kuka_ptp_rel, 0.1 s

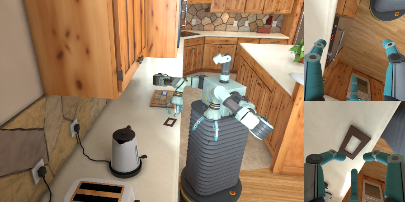R joints 92 26 -75 132 -136 123 106, 390 -57 65, 24 10 -97, -70 71 -10, 46, tips 0 -31 132, 27 15 132, -27 15 132. L joints 102 66 -67 130 -131 144 -145, 363 321 147, 17 5 -98, -89 -42 -18, 142, tips 0 82 147, 71 -41 147, -71 -41 147. Torso joints 306. Base. Camera 1100 1232 891, -34 -83 -44, -92 38 1

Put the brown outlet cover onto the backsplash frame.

R: PTP_REL {A1 -0.40, A2 -0.32, A3 -0.16, A4 -0.12, A5 -0.36, A6 -0.12, A7 0.51}
R: GRIP(46.2)
